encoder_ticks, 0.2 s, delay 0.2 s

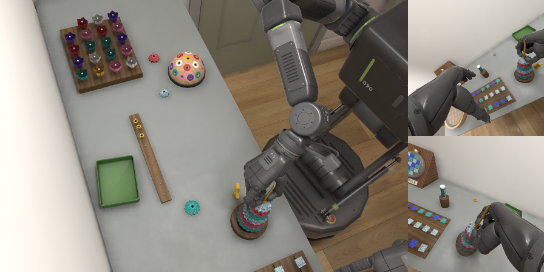R joints 131 12 -114 94 -103 56 -70, 574 65 170, 9 36 -93, 98 -20 2, 4, tips 18 33 106, 19 59 108, 6 44 68, -10 42 61, -22 40 55. L joints 117 57 -70 95 89 -88 29, 534 277 293, -2 -8 -100, -98 20 0, 96, tips 15 12 123, 21 -106 124, 4 -106 125, -13 -107 122, -28 -104 102. Torso joints 183. Camera 901 168 978, -34 -34 -88, -82 56 9
3542,2181,753,3117,880,2681,1247,4,18,33,106,19,59,108,6,44,68,-10,42,61,-22,40,55,3378,2695,1247,3125,3062,1043,2381,96,15,12,123,21,-106,124,4,-106,125,-13,-107,122,-28,-104,102,183

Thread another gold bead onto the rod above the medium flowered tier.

3542,2181,753,3116,881,2681,1245,2,18,33,105,19,58,108,6,44,69,-10,42,60,-21,40,56,3378,2695,1247,3125,3062,1043,2381,96,15,12,123,21,-106,124,4,-106,125,-13,-107,122,-28,-104,102,183
